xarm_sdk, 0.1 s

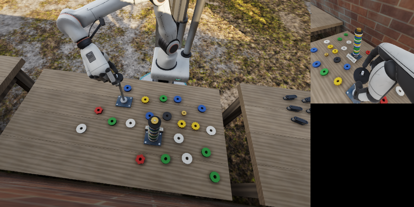R 455 -249 254, -17 38 -91, 91 41 0, 34, tips 23 29 162, 22 105 165, 9 64 89, -14 61 80, -31 60 72. Base. Camera 922 -24 853, -49 -2 -87, -11 99 4
arm.set_servo_cartesian([454.9, -249.2, 254.5, 179.7, -24.7, 114.0])
arm.set_gripper_position(212)
arm.move_thumb(22.8, 29.4, 161.7)
arm.move_index(22.2, 105.2, 164.6)
arm.move_middle(8.8, 64.3, 89.0)
arm.move_ring(-14.0, 61.3, 79.5)
arm.move_little(-31.1, 59.5, 72.4)
base.move(0.0, 0.0, 0.0)

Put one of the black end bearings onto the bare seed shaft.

arm.set_servo_cartesian([453.0, -245.1, 266.8, 179.7, -24.7, 114.0])
arm.set_gripper_position(215)
arm.move_thumb(22.8, 28.4, 163.7)
arm.move_index(22.2, 104.9, 166.5)
arm.move_middle(8.8, 64.3, 88.9)
arm.move_ring(-14.2, 61.7, 79.2)
arm.move_little(-30.3, 58.8, 73.3)
base.move(-0.1, -0.2, 0.0)
